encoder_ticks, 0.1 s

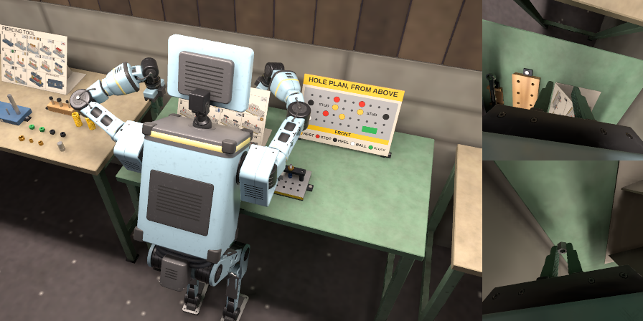R joints 122 13 -86 53 106 -75 136, 670 -33 77, 5 43 -90, -99 13 0, 16. L joints 138 74 -82 127 -71 106 -34, 375 336 167, 0 0 -100, 100 -1 0, 36. Torso joints 349. Base. Camera -962 -574 1468, 64 25 -73, 33 -94 -4
3432,2196,1070,2653,3251,1196,3594,16,3623,2889,1110,3492,1241,3253,1657,36,349,0,0,2048

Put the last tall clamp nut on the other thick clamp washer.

3459,2230,1085,2712,3254,1170,3630,0,3623,2889,1110,3493,1241,3253,1657,36,349,0,0,2048
